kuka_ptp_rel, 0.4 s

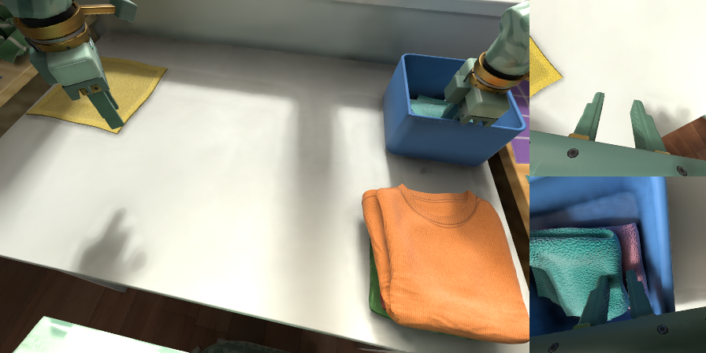R joints 114 38 -111 76 -108 86 102, 648 -273 60, 8 0 -100, -100 0 -8, 22. L joints 131 67 -108 117 135 -109 33, 473 323 151, -1 0 -100, -77 -64 1, 34. Torso joints 172. Base. Head 12 57. Camera 214 14 449, 53 11 -84, 20 -98 0

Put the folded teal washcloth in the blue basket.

R: PTP_REL {A1 3.78, A2 0.11, A3 0.31, A4 -0.04, A5 0.58, A6 3.72, A7 -2.14}
